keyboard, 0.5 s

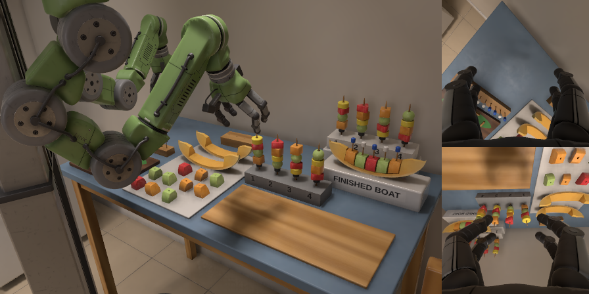R 31 339 864, 29 88 37, -79 0 62, 74, tips 19 -46 146, 18 45 147, -18 45 147, -18 -45 146. L -228 408 1408, 8 98 19, 99 -10 7, 126, tips 18 74 147, 18 -74 147, -18 -74 147, -18 74 147. Base. Camera 583, -3 43 90, 100 8 0

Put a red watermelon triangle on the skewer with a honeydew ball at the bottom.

esc
